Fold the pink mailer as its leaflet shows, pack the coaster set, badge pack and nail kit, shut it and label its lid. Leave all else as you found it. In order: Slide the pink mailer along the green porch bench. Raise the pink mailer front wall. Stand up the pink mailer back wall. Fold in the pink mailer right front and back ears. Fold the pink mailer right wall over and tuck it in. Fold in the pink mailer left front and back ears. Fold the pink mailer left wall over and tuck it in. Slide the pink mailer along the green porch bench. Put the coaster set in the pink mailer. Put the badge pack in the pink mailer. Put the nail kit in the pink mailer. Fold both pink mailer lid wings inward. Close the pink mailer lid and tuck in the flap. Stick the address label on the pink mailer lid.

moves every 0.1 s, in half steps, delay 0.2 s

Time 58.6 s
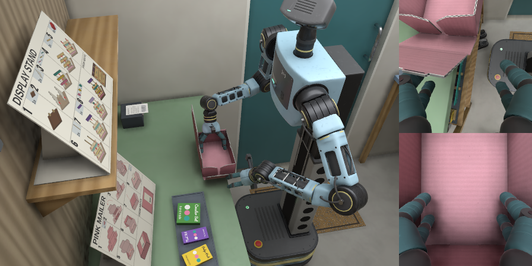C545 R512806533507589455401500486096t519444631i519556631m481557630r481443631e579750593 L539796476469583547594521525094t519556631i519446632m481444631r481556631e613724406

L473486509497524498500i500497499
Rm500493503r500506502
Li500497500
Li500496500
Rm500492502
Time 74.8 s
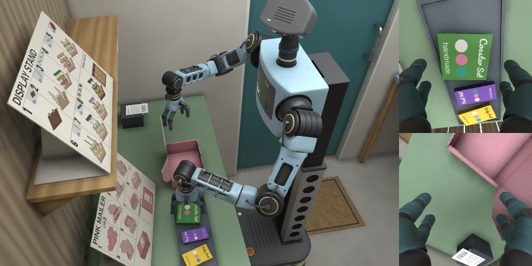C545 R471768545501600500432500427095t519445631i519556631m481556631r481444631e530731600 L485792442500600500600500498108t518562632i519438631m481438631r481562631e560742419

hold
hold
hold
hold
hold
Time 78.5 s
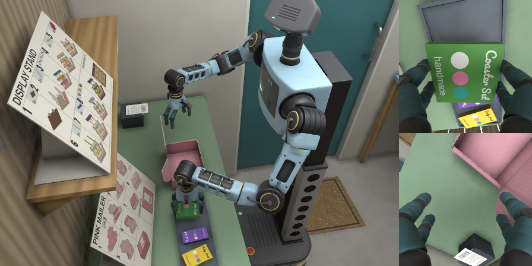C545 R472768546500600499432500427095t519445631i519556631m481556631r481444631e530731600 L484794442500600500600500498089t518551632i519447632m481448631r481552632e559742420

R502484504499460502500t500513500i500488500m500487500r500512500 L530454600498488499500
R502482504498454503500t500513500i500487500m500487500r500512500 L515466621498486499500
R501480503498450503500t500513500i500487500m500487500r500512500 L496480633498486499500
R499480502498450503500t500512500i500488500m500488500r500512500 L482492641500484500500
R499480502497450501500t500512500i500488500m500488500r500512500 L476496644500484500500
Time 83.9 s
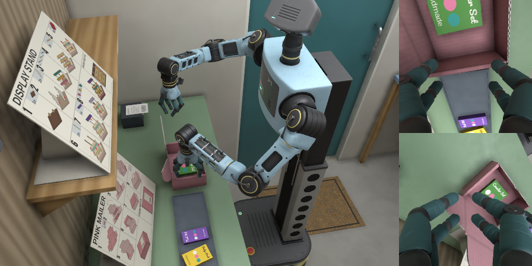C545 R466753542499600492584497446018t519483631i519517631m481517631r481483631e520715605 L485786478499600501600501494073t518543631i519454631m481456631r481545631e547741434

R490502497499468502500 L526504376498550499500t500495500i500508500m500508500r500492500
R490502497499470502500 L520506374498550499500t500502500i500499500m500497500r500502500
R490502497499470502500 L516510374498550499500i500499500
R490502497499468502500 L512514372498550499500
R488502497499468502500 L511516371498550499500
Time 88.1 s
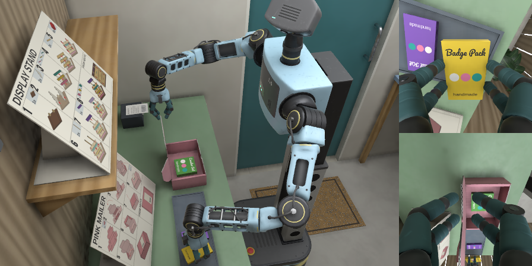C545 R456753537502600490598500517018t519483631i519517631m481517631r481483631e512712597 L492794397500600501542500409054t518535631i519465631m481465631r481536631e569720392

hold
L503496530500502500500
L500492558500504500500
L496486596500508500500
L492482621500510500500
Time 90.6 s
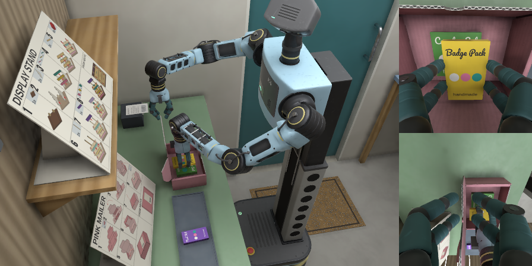C545 R455753537502600490598500517018t519483631i519517631m481517631r481483631e512712596 L478792503500600500518499402054t518535631i519465631m481465631r481536631e534731451

L503548502
L504534500
hold
hold
hold
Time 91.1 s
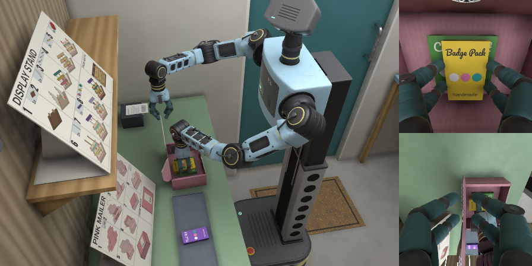C545 R455753536502600490598500517018t519483631i519517631m481517631r481483631e512712596 L477803506500600500518500402054t518535630i519465631m481465631r481536631e535731457

hold
L502500501
hold
hold
hold
L504500500
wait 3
Lt500492500
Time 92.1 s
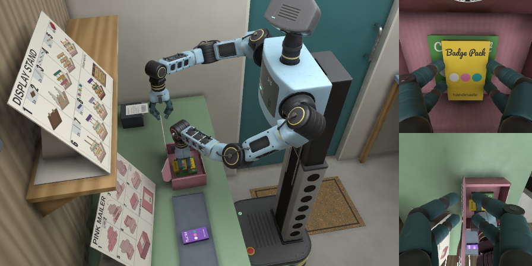C545 R455753537502600490598500517018t519483631i519517631m481517631r481483631e512712596 L477803506500600500518500402054t518535630i519465631m481465631r481536631e535731457

Lt500496500i500507499m500507499r500494499
Lt500501500i500499500m500499500r500501500
Lt500502500i500497500m500497500r500502500
Lt500504500i500496500m500496500r500504500
Lt500508500i500492500m500492500r500508500
hold
Lt500504500i500495500m500495500r500505500
hold
L503494502
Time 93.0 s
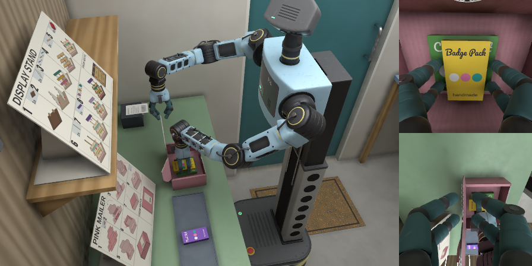C545 R455753537502600490598500517018t519483631i519517631m481517631r481483631e512712596 L477803506500600500518500402070t518543631i519458631m481458631r481543631e535731457

L503482499
L504456493
L506428483t500498500i500501500m500501500r500499500
L512414458t500497500i500504500m500504500r500496500
L517420429t500493500i500509500m500509500r500491500
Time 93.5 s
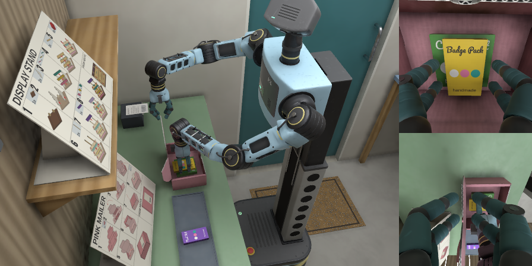C545 R455753537502600490598500517018t519483631i519517631m481517631r481483631e512712596 L477799505500600501518501402072t518544631i519456631m481456631r481544631e535732456

L524442398t500497500i500503500m500503500r500497500
L530468378498498499500t500493500i500509500m500509500r500491500
L533486368t500501500i500499500m500498500r500501500
L534496364i500498500m500498500
L535500362498498499500
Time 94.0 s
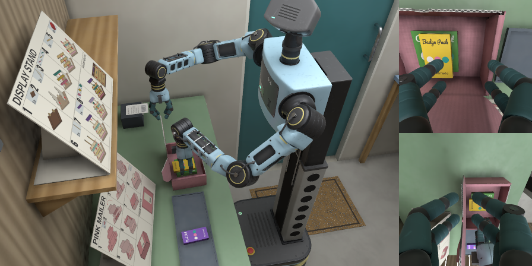C545 R455753536502600490598500517018t519483631i519517631m481517631r481483631e512712596 L481786488499600501519501402058t518537631i519463631m481463631r481537631e537734439

L533500361498498499500
L533502361
L530506362498498499500
L524514360
L518520362498498499500
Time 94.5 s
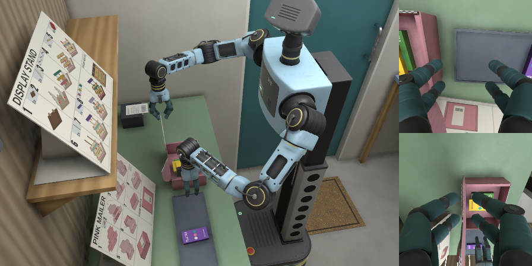C545 R456753536502600490598500517018t519483631i519517631m481517631r481483631e512712597 L486786460499600501520501402064t518540631i519460631m481460631r481539631e548734417

L516524362
L513526363498498499500
L511530373
L511538390498496499500
L508544421
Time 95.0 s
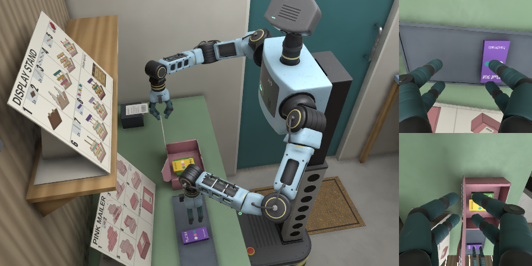C545 R455753536502600490598500517018t519483631i519517631m481517631r481483631e512712597 L489790431500600501521501402064t518540631i519460631m481460631r481540631e560728402

L506546455
L506538483
hold
L503510502
hold
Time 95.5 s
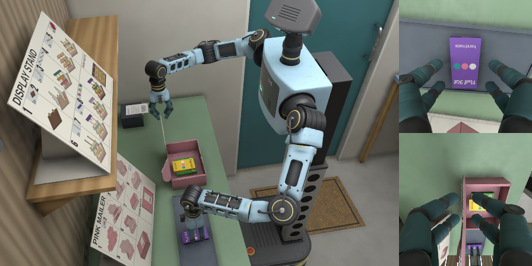C545 R455753536502600490598500517018t519483631i519517631m481517631r481483631e512712597 L490798418500600501523500403064t518540631i519460631m481460631r481540631e564726398

hold
hold
L502512504
L501526505500502500500
L501538505
L502540504t500495500i500505500m500505500r500495500
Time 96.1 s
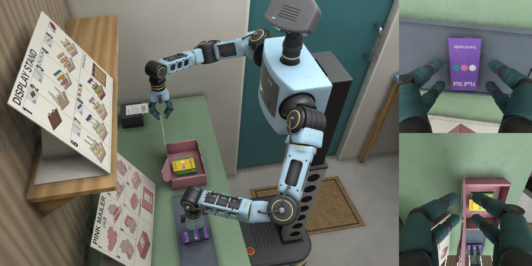C545 R456753536502600490598500517018t519483631i519517631m481517631r481483631e512712597 L490799418500600500523500403064t518540631i519460631m481460631r481540631e564727398

L503532502
L503522502t500495500i500505500m500505500r500495500
L505512503t500495500i500505500m500505500r500495500
Lt500495500i500505500m500505500r500495500
Lt500495500i500505500
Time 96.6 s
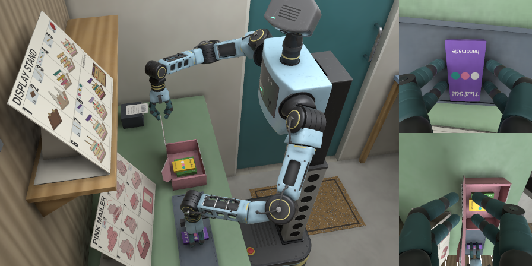C545 R455753536502600490598500517018t519483631i519517631m481517631r481483631e512712597 L490806418501600501522500402055t518535631i519464631m481464631r481536631e563729401

Lt500495500i500505500m500505500
Lt500495500i500505500m500505500r500495500
L503504502t500501500i500501500m500505500
L503498502t500501500m500501500r500495500
L503488502t500497499i500505499m500504499
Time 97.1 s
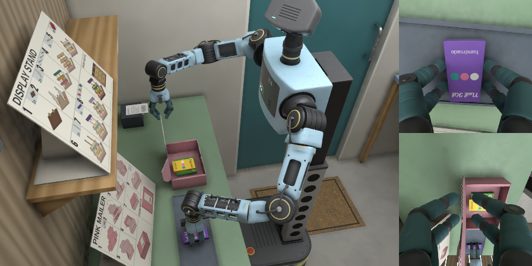C545 R456753537502600490598500517018t519483631i519517631m481517631r481483631e512712597 L490806419500600500522500402048t518530631i519467631m481467631r481534631e563729401

L503468502t500492498i500511498m500510498r500491498
L503446502t500488498i500516497m500515497r500486497
L502434504m500515497
L503436502
L502454504i500515497
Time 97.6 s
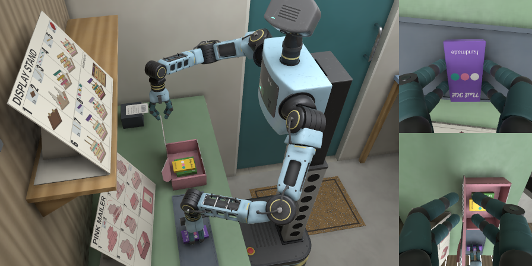C545 R455753536502600490598500517018t519483631i519517631m481517631r481483631e512712597 L490803418500600500522500402045t518529630i519468631m481469631r481530631e564728399

hold
hold
hold
hold
L501492529
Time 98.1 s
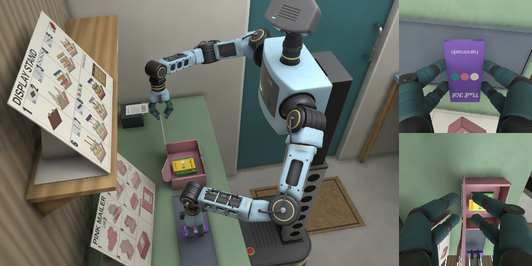C545 R455753536502600490598500517018t519483631i519517631m481517631r481483631e512712597 L490794418500600500522500402045t518529631i519468631m481469631r481530631e564725397

L501486557
L497478594499502502500
L497474617
L494468634500502500500
L494468641500502500500
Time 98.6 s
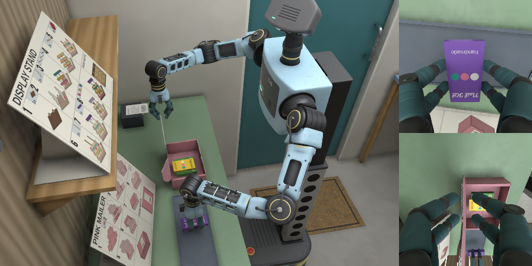C545 R456753536502600490598500517018t519483631i519517631m481517631r481483631e512712597 L490792428500600500522500402045t518529631i519468631m481469631r481530631e562727399

L491472642
L487478644500502500500
L481486643
L477494643502504501500
L474498643
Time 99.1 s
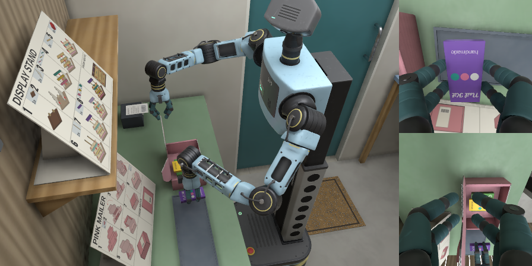C545 R455753536502600490598500517018t519483631i519517631m481517631r481483631e512712597 L487786455500600500521500402045t518529631i519468631m481469631r481530631e552732411

L474500643
L475500642500502500500
L474504639
L477514631
L480526619
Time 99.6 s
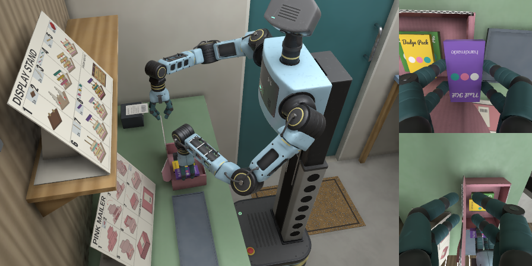C545 R455753537502600490598500517018t519483631i519517631m481517631r481483631e512712597 L482786484501600500519500402045t518529631i519468631m481469631r481530631e540734431

L485544594
L490560566
L495562539
L500556519
L503544507
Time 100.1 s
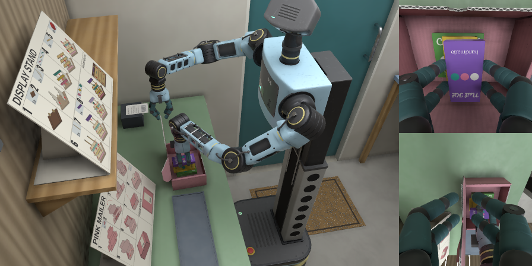C545 R455753537502600490598500517018t519483631i519517631m481517631r481483631e512712596 L477793504501600500519499402045t518529631i519468631m481469631r481530631e534731452

L503532502
L503520502
hold
hold
hold
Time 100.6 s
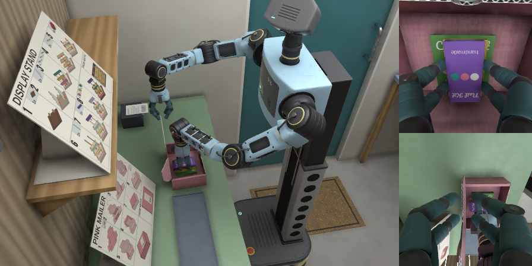C545 R456753536502600490598500517018t519483631i519517631m481517631r481483631e512712596 L477800506500600500519500402044t518529631i519468631m481469631r481530631e535731457

hold
L503500502
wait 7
Lt500493498i500511498m500510498r500492498
Lt500498500i500503500m500503500r500498500
Lt500501500i500499500m500499500r500501500
Lt500503500i500496500m500496500r500503500
Lt500506500i500495500m500495500r500505500
Lt500509500i500492500m500491500r500509500
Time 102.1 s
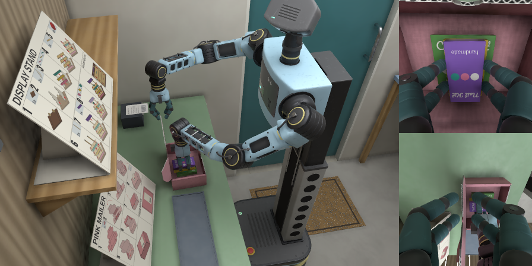C545 R456753537502600490598500517018t519483631i519517631m481517631r481483631e512712596 L477800506500600500519500402048t518531631i519467631m481468631r481531631e535732457

Li500495500m500495500r500507500
Lt500504500i500498500r500504500
L504496500
L504486500
L504472498t500493500i500507500m500507500r500493500
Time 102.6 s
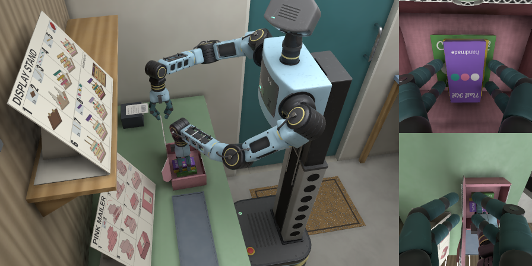C545 R455753537502600490598500517018t519483631i519517631m481517631r481483631e512712596 L477800506500600500519500402063t518539631i519461631m481461631r481539631e535732457

L506448487500504500500t500488500i500512500m500512500r500488500
L508428479500510500500t500488500i500512500m500512500r500488500
L512426468500522500500t500497500i500506500m500506500r500494500
L515434464498532499500t500497500i500504500m500504500r500496500
L514444462498542499500t500497499i500505499m500505499r500495499
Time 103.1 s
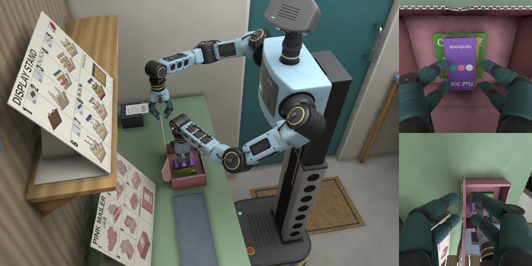C545 R455753537502600490598500517018t519483631i519517631m481517631r481483631e512712596 L478791503500600501516501401041t518528631i519471631m481471631r481529631e534732453

L514450462498546499500t500492499i500511498m500510498r500490498
L515452460498550499500t500498500i500504500m500503500r500497500
L517454461498550499500t500501501i500498501m500498501r500502501
L514454462498550499500i500495501
L511456462500548500500
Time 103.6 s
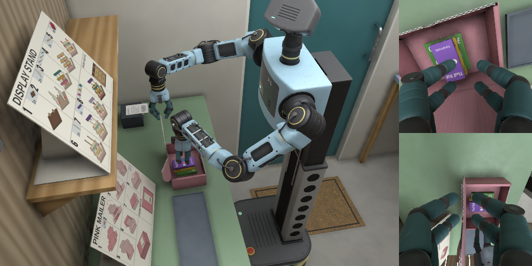C545 R455753537502600490598500517018t519483631i519517631m481517631r481483631e512712597 L480780495500600500486500401029t518524630i519479630m481478630r481522630e534731442

L507458462500548500500
L503460464500548500500
L499460462498550499500
L498460464498550499500
L497460463498550499500
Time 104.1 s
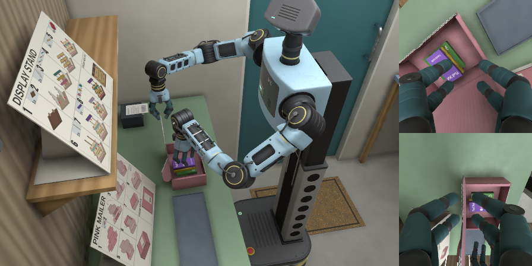C545 R455753536502600490598500517018t519483631i519517631m481517631r481483631e512712597 L481771487499600501454500411036t518526631i519474631m481474631r481526631e533728433

L498460464498548499500
L498460464498548499500
L498460464500548500500
L498460464500550500500
L496462465500550500500e494460459
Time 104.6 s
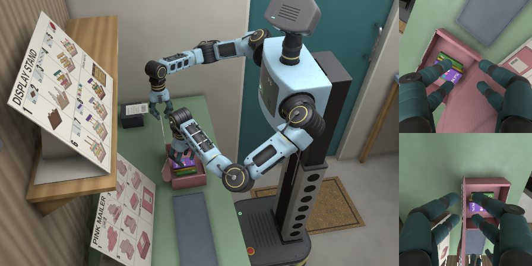C545 R455753536502600490598500517018t519483631i519517631m481517631r481483631e512712597 L480763479500600500426500433036t518526631i519474631m481474631r481526631e532723426

L489466468500550500500e491452462
L477472472502548501500e488454469
L460480481506548501500
L447486487509546501500
L440490491511546502500
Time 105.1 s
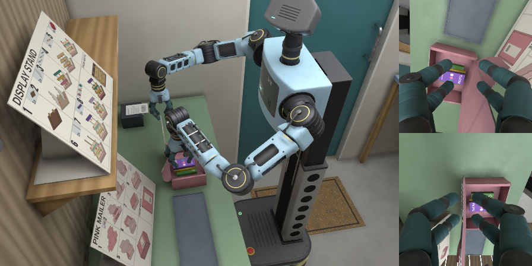C545 R456753536502600490598500517018t519483631i519517631m481517631r481483631e512712597 L477756472499600501407500462036t518526631i519474631m481474631r481526631e530715419

L439492493511546505500
L447496496511540505500
L458496496510532503500
L475498499505520503500
hold
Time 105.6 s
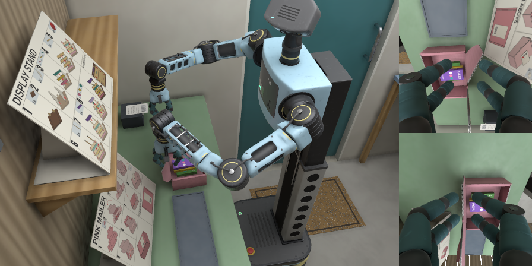C545 R455753537502600490598500517018t519483631i519517631m481517631r481483631e512712597 L465754470500600509400501492036t518526631i519474631m481474631r481526631e527710420

hold
hold
hold
R503514502498498499500 L502514504t500501500i500499500m500499500r500501500
R503528499 L503528507
R502544497 L502544508
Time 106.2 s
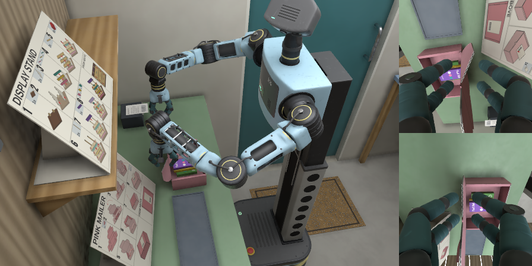C545 R456753537502600490598500517018t519483631i519517631m481517631r481483631e512712597 L463753470500599511400500499036t518526631i519474631m481474631r481526631e526709421

R502552497 L504552509501502498500
R502552497500500500500 L502552508
R504546498 L504546509
R504532498 L503530507
R504518500500500500500
